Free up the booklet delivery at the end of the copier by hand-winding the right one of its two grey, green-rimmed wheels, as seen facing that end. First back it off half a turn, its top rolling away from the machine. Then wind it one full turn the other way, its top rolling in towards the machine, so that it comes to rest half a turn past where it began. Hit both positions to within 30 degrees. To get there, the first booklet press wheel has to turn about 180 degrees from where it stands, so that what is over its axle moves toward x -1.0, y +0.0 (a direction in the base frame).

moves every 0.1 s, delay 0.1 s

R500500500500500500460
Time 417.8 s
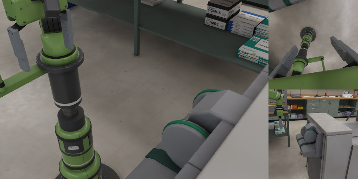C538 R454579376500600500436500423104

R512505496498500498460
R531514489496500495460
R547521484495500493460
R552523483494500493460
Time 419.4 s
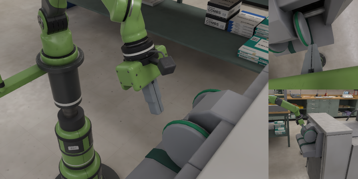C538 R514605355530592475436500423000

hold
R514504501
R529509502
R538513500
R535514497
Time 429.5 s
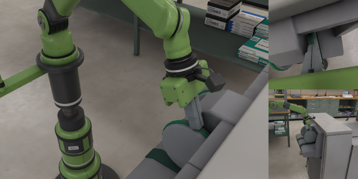C538 R535610349530592475436500423000

R500503500
R500498500
R499488500
R492476506500500500540
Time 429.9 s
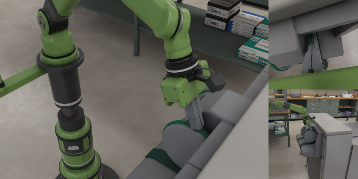C538 R535610349530592475436500423000

R480466517500500500540
R470462525500500500540
R467462527500500500540
R473471522500500500540
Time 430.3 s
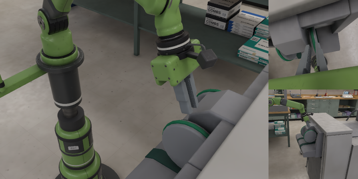C538 R529598354530592475436500423021

R486485512501500500540
R496496504501500501540
R500500500500500501540
hold
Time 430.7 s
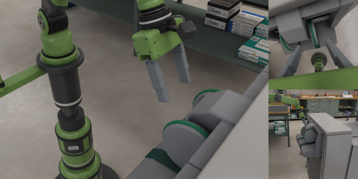C538 R522591360530592475436500423079

hold
hold
hold
hold
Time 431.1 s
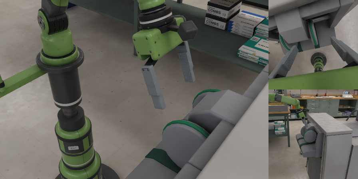C538 R522591360530592475436499423104

hold
hold
hold
hold
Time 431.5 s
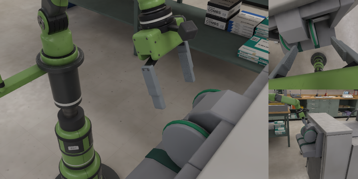C538 R522591360530592475436500423104

hold
hold
hold
hold
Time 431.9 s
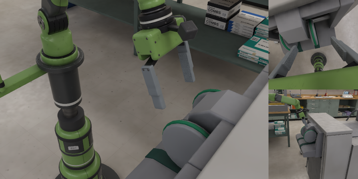C538 R522591360530592475436500423104

done
